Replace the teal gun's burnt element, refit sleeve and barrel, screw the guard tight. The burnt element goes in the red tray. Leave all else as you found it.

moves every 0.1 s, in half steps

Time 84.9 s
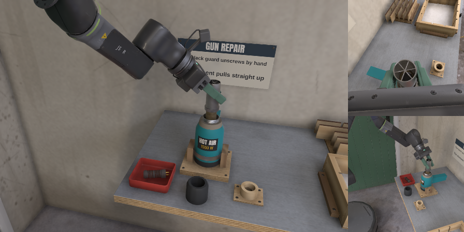C530 R534582417573567511515500401035e452489349

R498528496
R498528496
R498520498
R498512500
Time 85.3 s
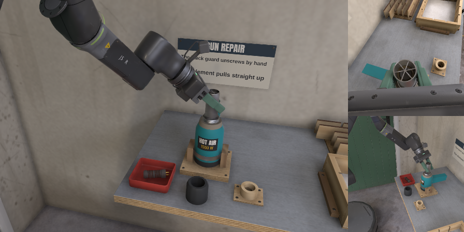C530 R534588417573567511515500401035e453491351

R498504498
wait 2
R498498498500500500540
R498498498500500500540
R498498498500500498540
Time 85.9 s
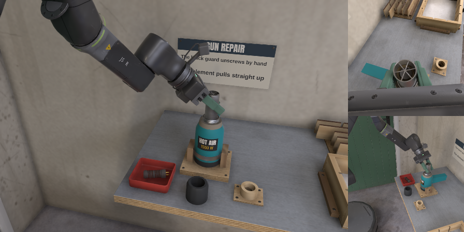C530 R534589417573567511515500401035e454492351

R498498498500500498540
R498498498500500500539
hold
hold
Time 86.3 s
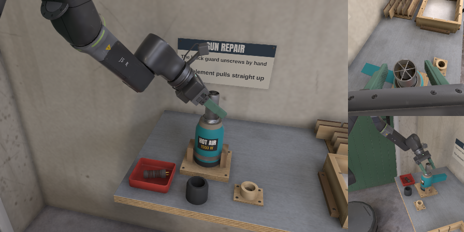C530 R534589417574567511515500401075e454492351

hold
hold
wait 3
R476492495
R449490488500500502500
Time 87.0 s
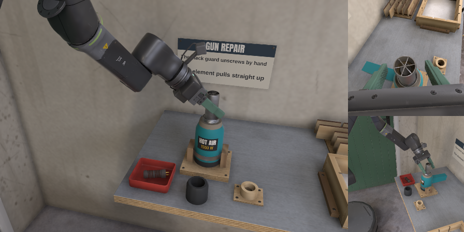C530 R530588417573567511515500401076e453491351

R425494477498500508500
R416506465497500514500
R430528455497500524500
R454548446495498534500
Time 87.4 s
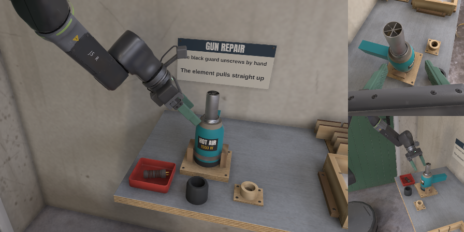C530 R515592409564577510515500401076e445484347

R472556443494500538500
R480554445494500538500
R488552446494498538500
R496550446494498538500
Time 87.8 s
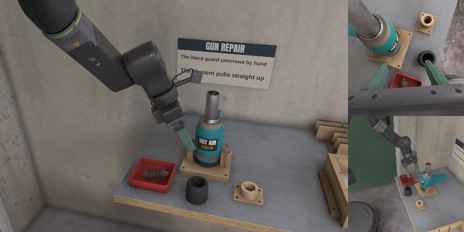C530 R512603399543590507516500401076e448484345

R504552448494500538500
R510552450494500538500
R518550451494498538500
R522544455493498534500
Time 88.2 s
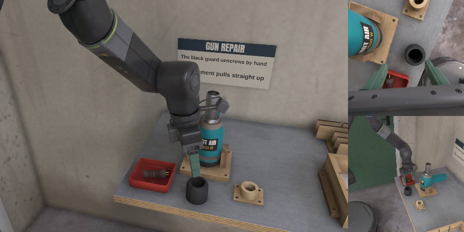C530 R515616387512599502517500402076e459489345

R519534465495500528500
R513522475497500520500
R507510486
R504502492498500502500
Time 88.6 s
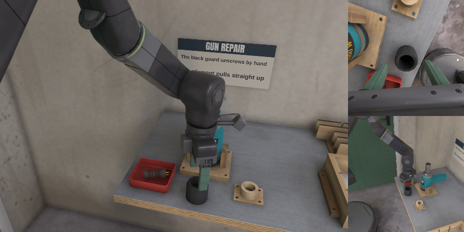C530 R518620383500600500517500402076e467494345

hold
hold
hold
R500516498
R500534498
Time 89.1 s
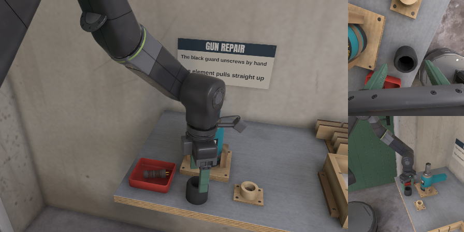C530 R518623383500600499517499401076e468495345

R498550498
R498554500502498500500
R498550498
R500536498500500500500
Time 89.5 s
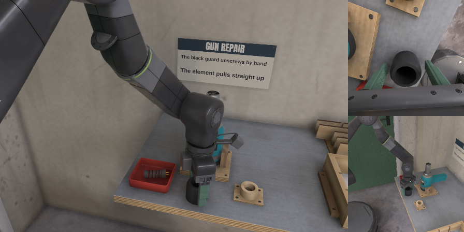C530 R518634383500600500518500402076e471501349

R498518498
hold
R498498498
R500498498500500500470
hold
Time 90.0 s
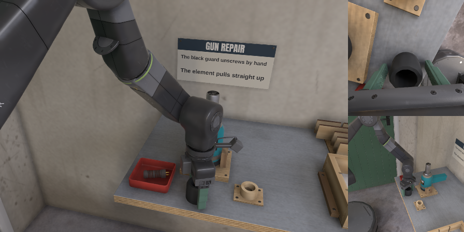C530 R518635383500600500518500402076e472503350

hold
hold
hold
hold
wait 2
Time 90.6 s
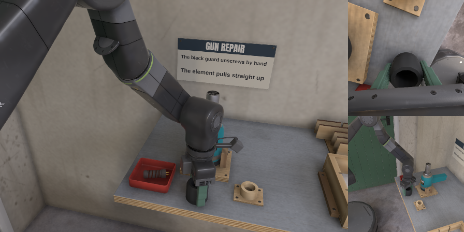C530 R518636383500600500518500402057e472503350

R498476500
R498450500502500500500
R498422500
R500406502
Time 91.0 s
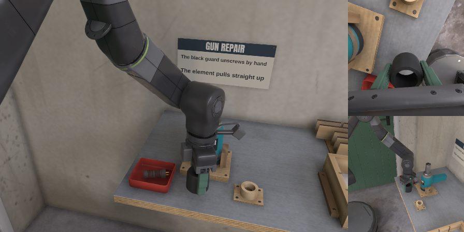C530 R518624383500600501518501402057e469497347

R502396506500498500500
R502394510
R505394516500496500500
R505396524500494500500
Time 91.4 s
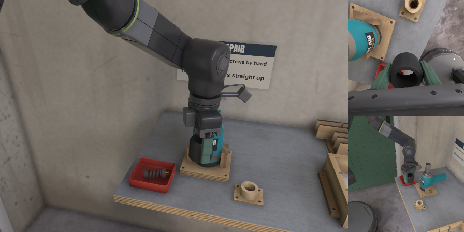C530 R520601386500600501520501402057e463487340

R509400534500492500500
R512404544500490500500
R514412553500490500500
R517418563500490500500
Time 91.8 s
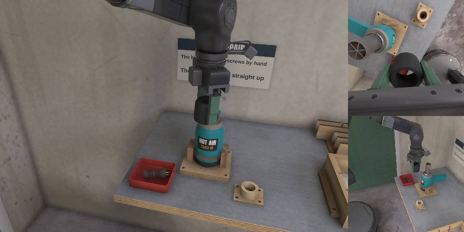C530 R523581397500600500527500404057e460484339

R519426571500490500500
R521438575500490500500
R521460573500490500500
R519484561500492500500
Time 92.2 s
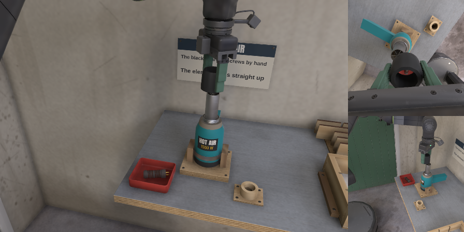C530 R527570413500600500534500406057e463493347

R510510538
R502526512502498500500
R500522500
R500508496
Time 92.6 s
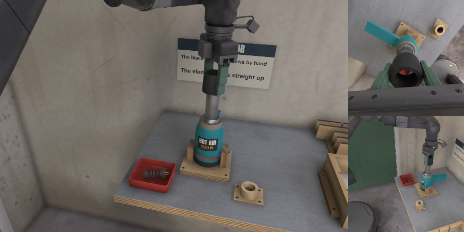C530 R528574416500600500536500407057e465498351

R498500498
hold
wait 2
R500500496
R500502496500500498500
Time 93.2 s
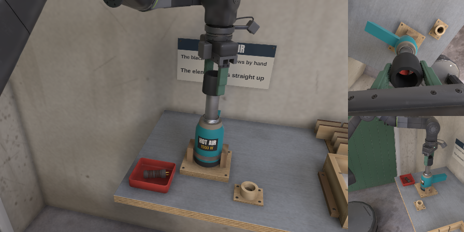C530 R528575416500600500536500407057e465498351

R500508496
R498512498
R498520498
R498528498
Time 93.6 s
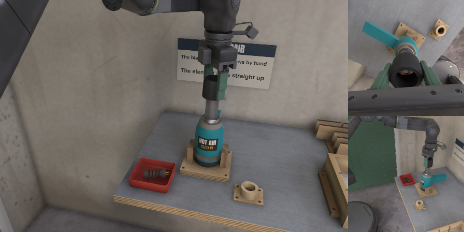C530 R529578416500600500536500407057e465499351

R498534498
R498538498
R498542498
R498542498
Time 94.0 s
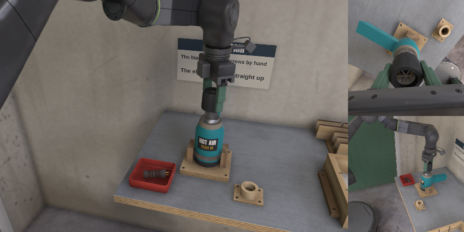C530 R528588416500600500536500407057e466501353

R498536496
R498530496
R498522498
R500514498
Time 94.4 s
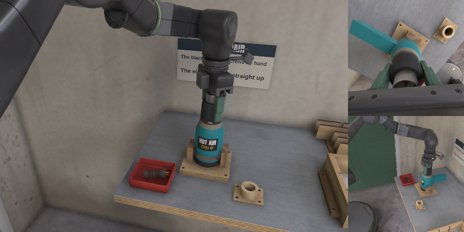C530 R528594416500600500536500407057e467503354

hold
R498500496
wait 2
R498500496500548500500
R498500496500596500500
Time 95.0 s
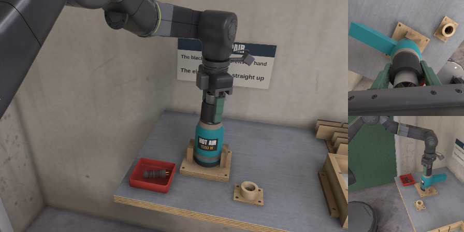C530 R528594416501600500532500405057e467504354

R498500498502614500500
R498500498502616500500
R498500498502616500500
R498500498502616500500
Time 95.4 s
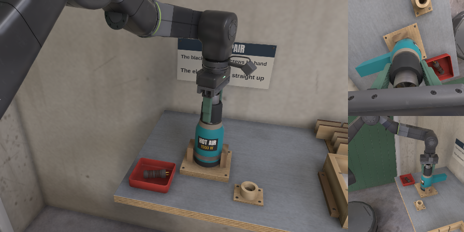C530 R528595416500600500442500419057e467504354

R500500498502616500500
R500500498502616500500
R500500498502616500500
R500500498500616500500
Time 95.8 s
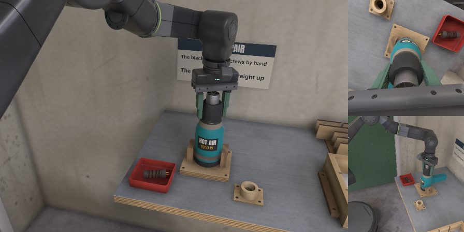C530 R528595416500600500400500490057e467504354

R500500500500616500500
R500500500500616498500
R500500500502616498500
R500500498502616498500
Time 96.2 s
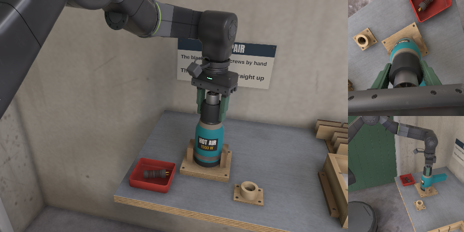C530 R528595416500600500428500569057e467504354

R502500498500616500500
R502500498500616500500
R502500498500616500500
R502500498500616498500
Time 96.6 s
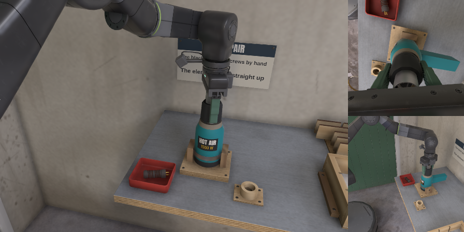C530 R528595416499600500505500600057e467504354

R502500498500616498500
R502500498500616498500
R502500496500616500500
R502500496500608500511
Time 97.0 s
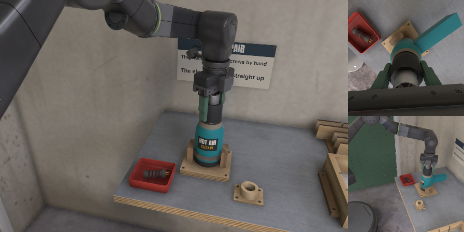C530 R528595416500600500579500562057e467504354

R502500496500568500500
R500500496500526500500
hold
hold
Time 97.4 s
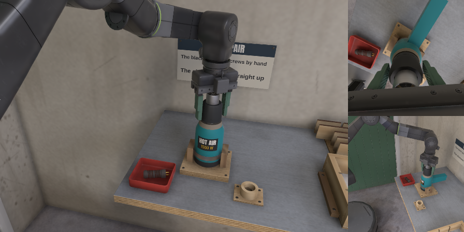C530 R528595416500600500594500535068e467504354

hold
R498496498
hold
hold
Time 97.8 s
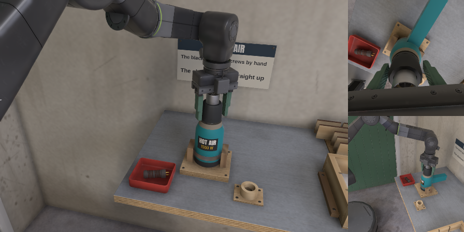C530 R529595416500600500594500535068e467504354

R498498498500452498500
R498498498500404498500
R498496498500386500500
R498496498500386500500
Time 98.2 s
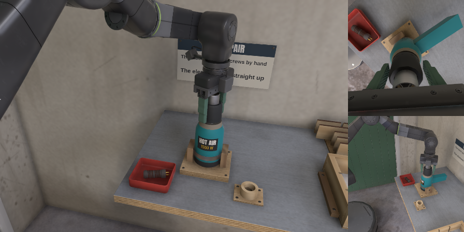C530 R528595416500600500561500580068e467504354

R498498498500386500500
R498498498500386500500
R498498498500386500500
R498496498500384500500
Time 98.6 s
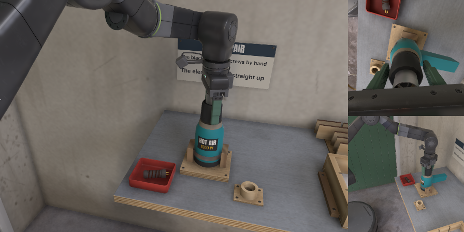C530 R528595416500600500480500598068e467504354

R498496498500384500500
R498498498500386498500
R498498496500386498500
R498496498500386500500
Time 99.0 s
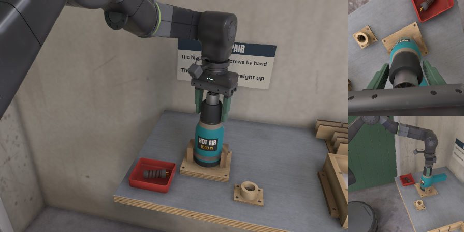C530 R528595416500600500419500558068e467503354

R498496498500386500500
R498498498500384500500
R498498498500384498500
R498498498500386498500
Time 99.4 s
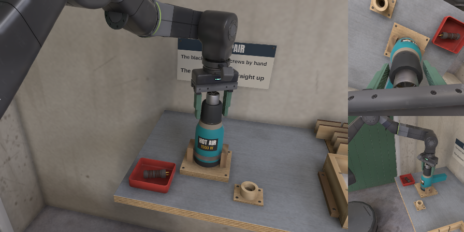C530 R528595416500600500406500466068e467503354

R498498498500386500500
R498498498500384500500
R500498496500384500500
R498496498500386498500
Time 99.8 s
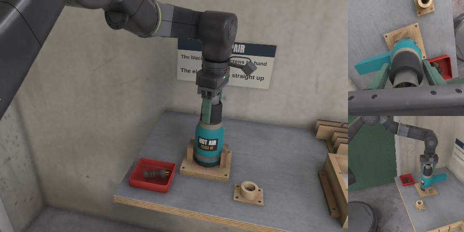C530 R528595416500600500464500407068e467504354

R498496498500386498500
R498496498500392500478
R498498498500432500500
R498498498500476500500
